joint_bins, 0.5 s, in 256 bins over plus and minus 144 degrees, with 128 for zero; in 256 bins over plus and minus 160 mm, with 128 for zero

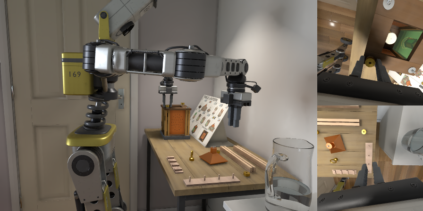R joints 86 26 -86 74 -94 91 25, 535 -138 1016, 0 0 -100, 38 -92 0, 16. L joints 40 94 -48 115 -91 81 121, 327 428 1001, 0 0 -100, 99 15 0, 31. Torso joints 487. Base. Camera 219 -959 1199, 4 99 -14, 100 -4 2

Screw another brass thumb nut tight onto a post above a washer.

128 128 128 128 128 128 128 36 127 128 129 128 128 128 164 72 128 128 128 128
